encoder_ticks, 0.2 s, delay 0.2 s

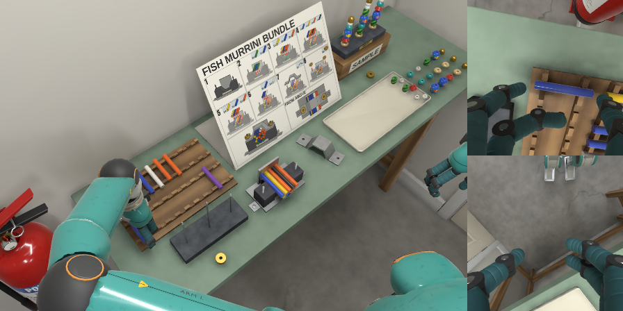R joints 87 64 -60 124 99 -95 -11, 362 -158 166, 0 0 -100, 0 100 0, 50, tips 0 -34 146, 12 33 147, -12 33 147. L joints 103 97 -123 93 -71 59 46, 387 529 46, -1 -1 -100, 77 64 -2, 64, tips 0 73 146, 12 -31 147, -12 15 123. Torso joints 480. Base. Camera -33 358 933, 57 -6 -82, -11 -99 0
3038,2775,1360,3456,3169,965,1928,50,0,-34,146,12,33,147,-12,33,147,3223,3147,650,3106,1245,2722,2569,64,0,73,146,12,-31,147,-12,15,123,480,0,0,2048

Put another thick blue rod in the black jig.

3038,2775,1361,3456,3169,965,1928,50,0,-34,146,12,33,147,-12,33,147,3201,3137,647,3108,1243,2694,2573,66,0,75,145,12,-31,147,-12,15,123,480,0,0,2048
